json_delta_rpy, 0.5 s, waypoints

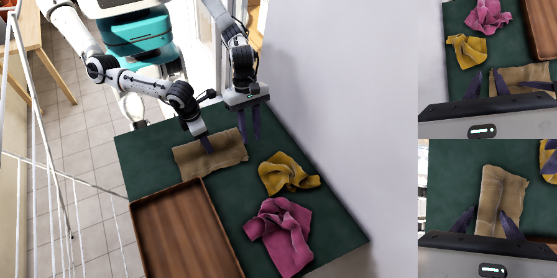R 558 89 30, 5 23 -97, 100 -1 5, 74. L 649 215 106, 42 -1 -91, 0 -100 1, 33. Base. Camera 1050 -75 784, -54 19 -82, 38 92 -3

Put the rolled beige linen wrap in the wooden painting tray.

{"right": {"position": {"x": 2.8, "y": 0.3, "z": -15.1}, "rotation": {"roll": 0.0, "pitch": 0.0, "yaw": -0.1}, "grip": 0.46}, "left": {"position": {"x": 0.0, "y": -0.1, "z": 0.0}}, "base": {"forward": -0.1, "left": 0.0, "turn_left": 0.0}}
